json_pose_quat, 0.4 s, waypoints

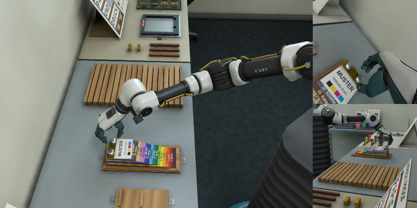R 457 -596 909, 0 0 -100, 95 -31 0, 36, tips 16 21 124, 24 72 126, 6 72 126, -10 40 66, -22 39 59. Base. Camera 747 57 1853, -41 -54 -74, -79 61 0
{"arm": {"position": [0.457, -0.596, 0.909], "rotation": [0.001, -0.809, -0.588, -0.001], "gripper": 0.036, "thumb": [0.016, 0.021, 0.124], "index": [0.024, 0.072, 0.126], "middle": [0.006, 0.072, 0.126], "ring": [-0.010, 0.040, 0.066], "little": [-0.022, 0.039, 0.059]}, "base": [0.000, 0.000, 0.000]}

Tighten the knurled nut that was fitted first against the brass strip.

{"arm": {"position": [0.455, -0.599, 0.905], "rotation": [0.001, -0.797, -0.604, -0.002], "thumb": [0.016, 0.022, 0.124], "index": [0.024, 0.072, 0.125], "ring": [-0.010, 0.040, 0.065], "little": [-0.021, 0.038, 0.058]}}
